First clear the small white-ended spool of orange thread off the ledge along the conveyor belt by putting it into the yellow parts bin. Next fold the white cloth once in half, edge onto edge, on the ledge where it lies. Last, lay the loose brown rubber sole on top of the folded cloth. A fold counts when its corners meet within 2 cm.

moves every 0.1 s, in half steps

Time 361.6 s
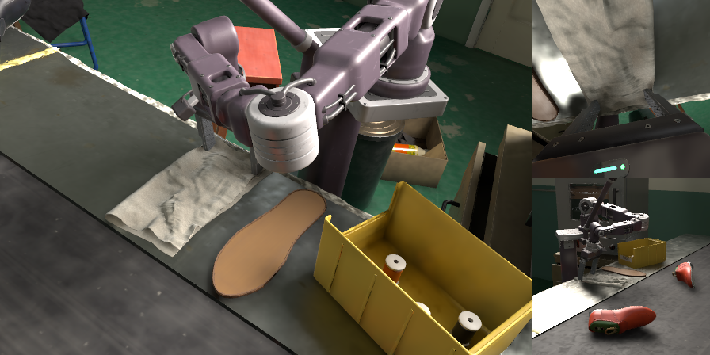C540 R501651440514596522416500554095e514583368

R497498496507500513500e528510485
R498496500509500517500e541514480
R500494500511500516500
R500488498505500507500
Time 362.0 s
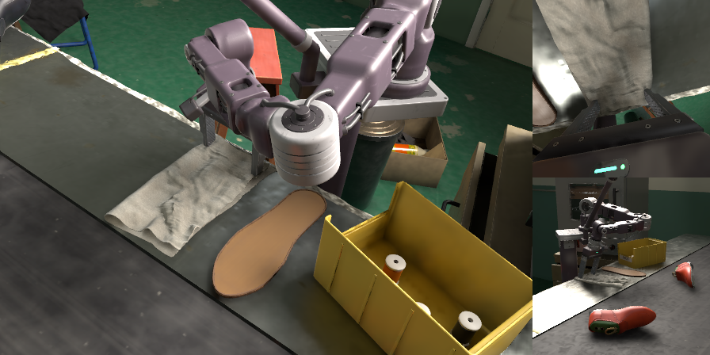C540 R501649439505596528416489554095e520584365

R502480498499500496500
R502478498496500489500
R502480498496500489500
R502488500497500493500
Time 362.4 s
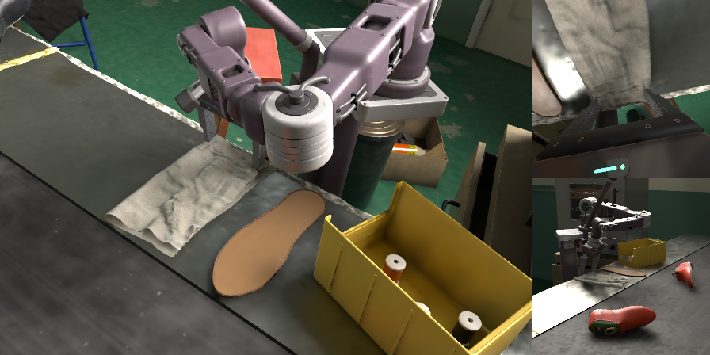C540 R501645439511596525416496554096e517580365

hold
hold
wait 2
R496494476496502499510
R490484449492502500500e519476484
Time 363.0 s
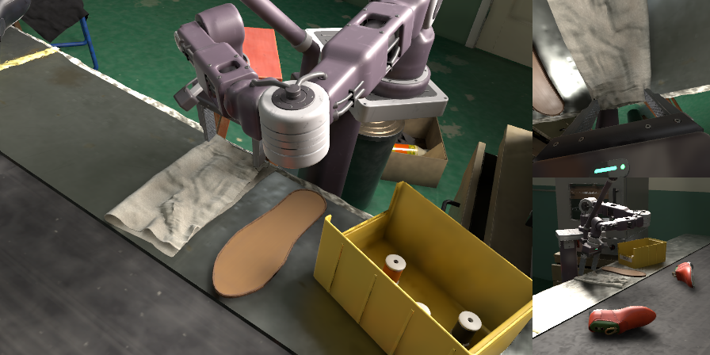C540 R501644438512596524416497554096e516579365

R484476417486502501500e534460477
R487470397482502501503e544448473
R499466386478502504500e560442470
R515464387481500506500e577446467
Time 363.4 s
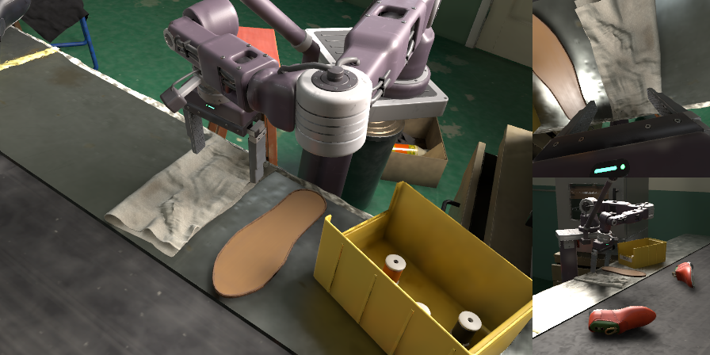C540 R499639419511598513417502555108e526570360

R537466393483500509500e602452467
R554470400486502511500e621460471
R564470407488502510500e632464479
R563472415490502510500e630470490
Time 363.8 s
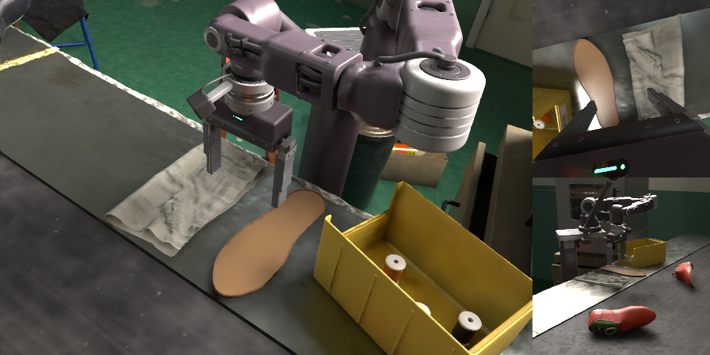C540 R506633401505600505417501555108e549561354

R549478434491500508500e604478499
R534486455493500505500
R518494476
R507498493
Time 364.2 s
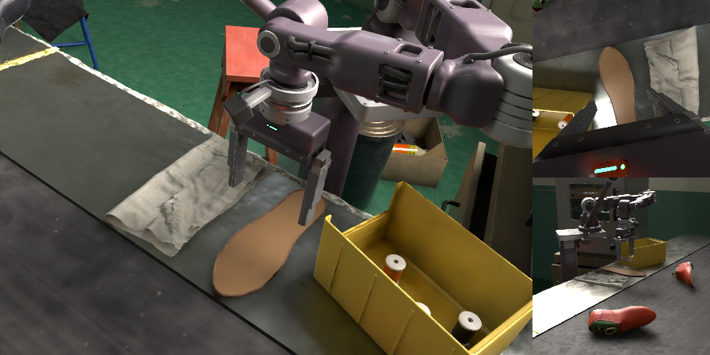C540 R515629389500600500417499556108e566558354

hold
hold
hold
R503522506
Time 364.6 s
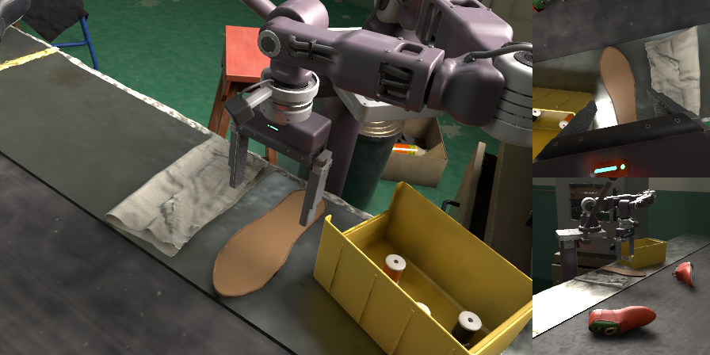C540 R515629389500600500417500556108e565558354

R509544513
R512568518e495556497
R514578520e496570499
R511572516
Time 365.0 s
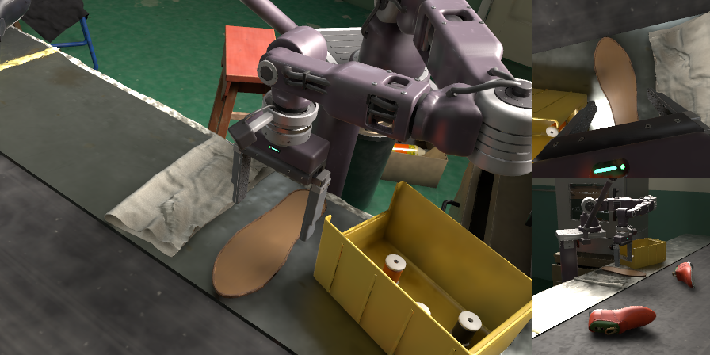C540 R518641392500600500417500556108e564568353

R508556511
R503542504
R500532502
R500518500
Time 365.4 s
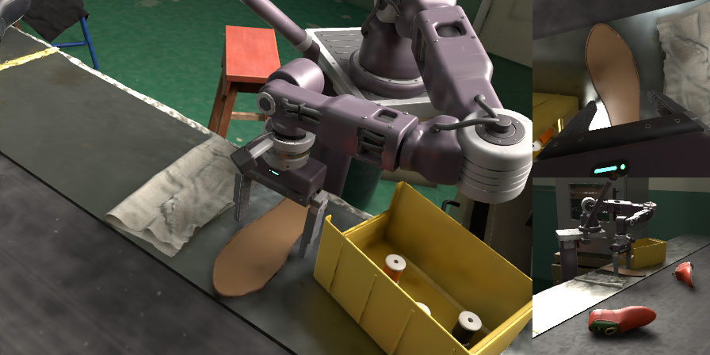C540 R518650393500600500417500556108e564575353

hold
hold
R500500500500500500460
R500500500500500500460
R500500500500500500460
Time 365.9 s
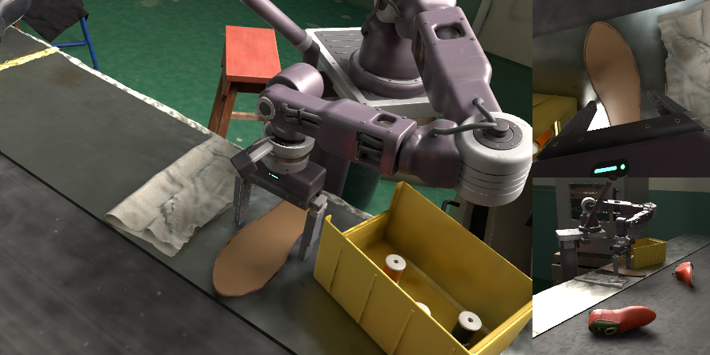C540 R519652393500600500417500556101e564576354

hold
R500500500500500500465
hold
hold
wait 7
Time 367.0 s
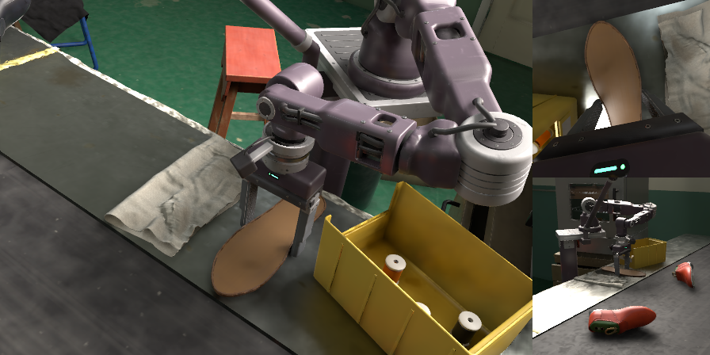C540 R519651393500600500417500556083e564576354

R500478500
R496456503e493470497
R479440516500502500500e463460497
R455440533e424460498
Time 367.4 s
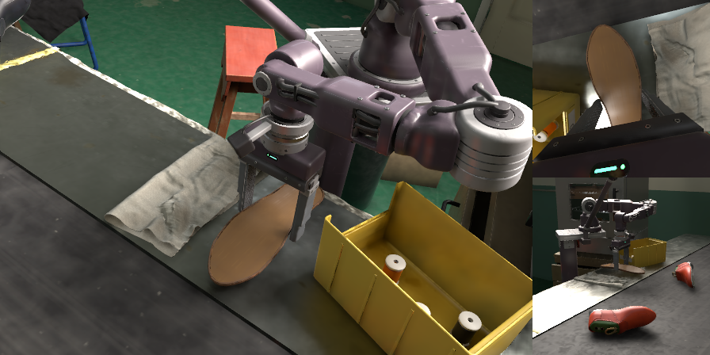C540 R517644394500600500417500556083e562571353

R432458550500504500500e387474505
R418482562e368494515
R411496568500504500500e362504526
R411500568500504502500e375506536
